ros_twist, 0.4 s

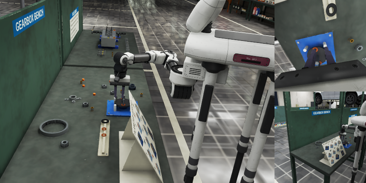R 591 -52 120, 0 0 -100, 94 34 0, 29. Base. Camera 149 1295 786, 22 -89 -41, -96 -27 7

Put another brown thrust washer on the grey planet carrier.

twist: {linear: {x: 0.033, y: 0.224, z: 0.003}, angular: {x: 0.01, y: 0.01, z: 0.00}}
gripper: {position: 0.040}
cmd_vel: {linear: {x: 0.000, y: 0.000}, angular: {z: 0.000}}
